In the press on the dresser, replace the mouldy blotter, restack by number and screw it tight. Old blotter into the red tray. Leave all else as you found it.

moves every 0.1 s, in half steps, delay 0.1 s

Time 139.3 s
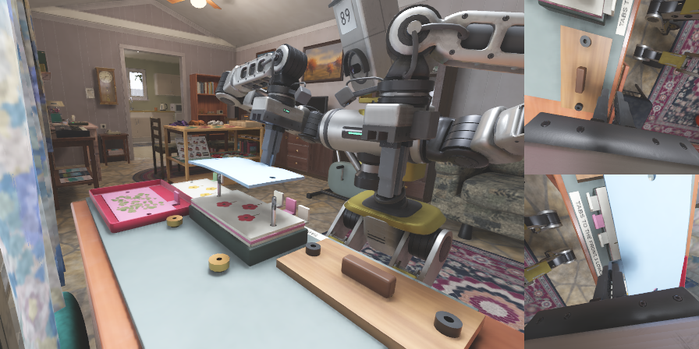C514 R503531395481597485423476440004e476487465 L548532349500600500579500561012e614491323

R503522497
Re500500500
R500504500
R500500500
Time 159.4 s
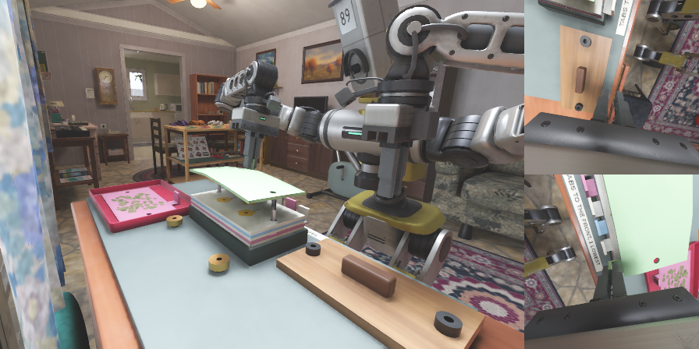C514 R493536409487598482422479442004e472493485 L548532349500600500579500561012e614491323

R500514500
R500516500
R500514500
R500508500
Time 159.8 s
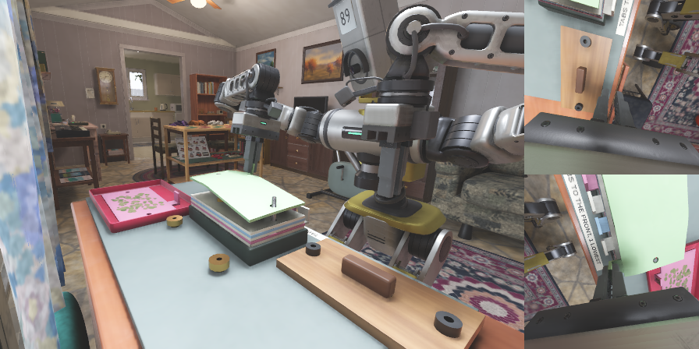C514 R493539409486598486422481441004e472493482 L548532349500600500579500561012e614491323

hold
hold
R500508500503500500500
R500514500507500498500
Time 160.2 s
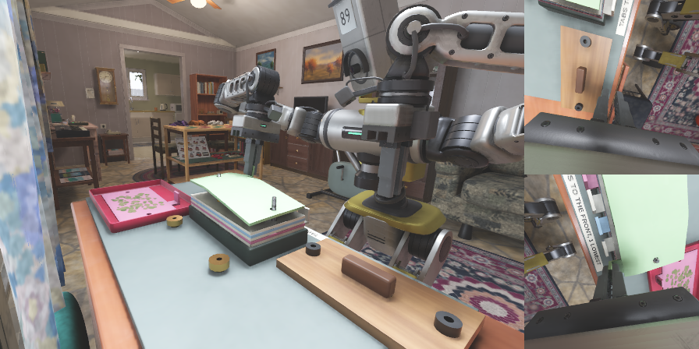C514 R493540409486598486422481441004e472494483 L548532349500600500579500561012e614491323

R500518500509498495500
R500518500510498490500
R500516500513500487500
R500512500513502484500
